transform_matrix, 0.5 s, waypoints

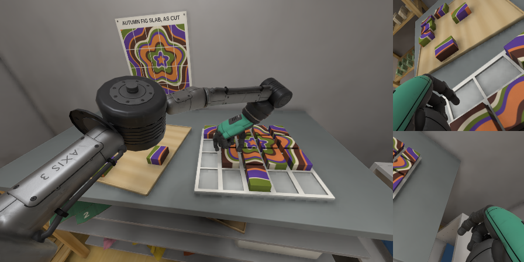R 450 -380 225, 0 1 -100, 100 0 0, 40, tips 15 9 124, 15 84 125, 6 44 74, -9 40 66, -21 39 60. L 578 63 71, 0 0 -100, 19 -98 0, 39, tips 15 -9 124, 15 -83 125, 7 -44 65, -10 -40 57, -22 -41 51. Base. Head 18 21. Camera 179 28 391, 80 29 -53, 30 -95 -6
right matrix: 0.003 1.000 0.001 0.450 1.000 -0.003 0.006 -0.380 0.006 0.001 -1.000 0.225; gripper: 0.040; thumb: 0.015 0.009 0.124; index: 0.015 0.084 0.125; middle: 0.006 0.044 0.074; ring: -0.009 0.040 0.066; little: -0.021 0.039 0.060
left matrix: 0.982 0.190 0.002 0.578 0.190 -0.982 0.001 0.063 0.002 -0.001 -1.000 0.071; gripper: 0.039; thumb: 0.015 -0.009 0.124; index: 0.015 -0.083 0.125; middle: 0.007 -0.044 0.065; ring: -0.010 -0.040 0.057; little: -0.022 -0.041 0.051
base: 0.000 0.000 0.000
head: 0.314 0.367

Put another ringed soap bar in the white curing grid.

right matrix: 0.003 1.000 0.002 0.450 1.000 -0.003 0.005 -0.380 0.005 0.002 -1.000 0.226; middle: 0.006 0.043 0.074; ring: -0.009 0.040 0.065
left matrix: 0.998 0.062 -0.001 0.564 0.062 -0.998 -0.004 0.251 -0.001 0.004 -1.000 0.090; gripper: 0.038; thumb: 0.015 -0.011 0.124; middle: 0.007 -0.043 0.075; ring: -0.010 -0.040 0.064; little: -0.021 -0.039 0.059
